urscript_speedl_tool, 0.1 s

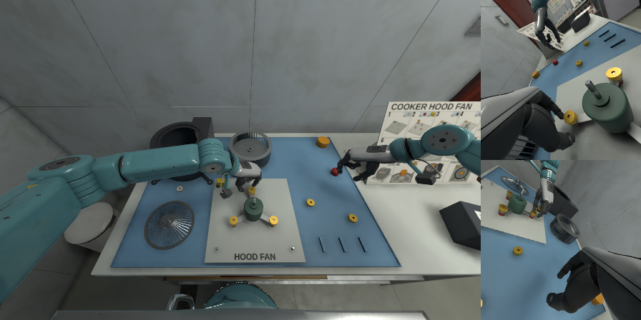R 358 429 314, 0 100 0, -78 0 63, 19, tips 15 23 124, 16 71 125, 6 43 74. L 28 485 301, 0 100 0, -89 0 -46, 18, tips 15 -24 124, 15 -70 125, 7 -43 74. Base. Head 0 49. Camera 1332, 0 75 66, 100 0 0

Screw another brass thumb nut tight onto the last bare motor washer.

speedl(in_tool([0.000, 0.000, 0.000, 0.00, 0.00, 0.00]), a=5) # right
rq_move(204) # right
set_thumb([0.000, 0.000, 0.000]) # right
set_index([0.000, 0.000, 0.000]) # right
set_middle([0.000, 0.000, 0.000]) # right
speedl(in_tool([0.145, -0.013, 0.002, 0.00, 0.00, 0.00]), a=5) # left
rq_move(209) # left
set_thumb([0.000, 0.000, 0.000]) # left
set_index([0.000, 0.000, 0.000]) # left
set_middle([0.000, 0.000, 0.000]) # left
set_base([0.000, 0.000, 0.00])
set_head([0.00, 0.00])
